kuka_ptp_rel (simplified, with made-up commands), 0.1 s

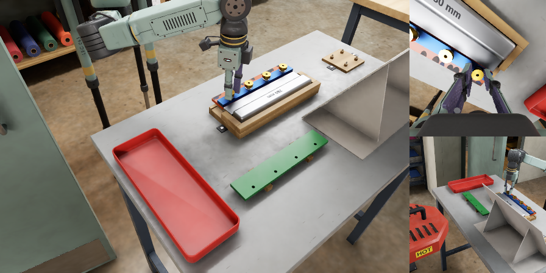R joints 23 107 -75 78 -76 108 -164, 758 173 72, 0 0 -100, 68 -73 0, 24. Torso joints 568. Base. Camera 1336 -186 603, -62 30 -73, 45 89 -1

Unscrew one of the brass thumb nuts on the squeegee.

GRIP(14.9)
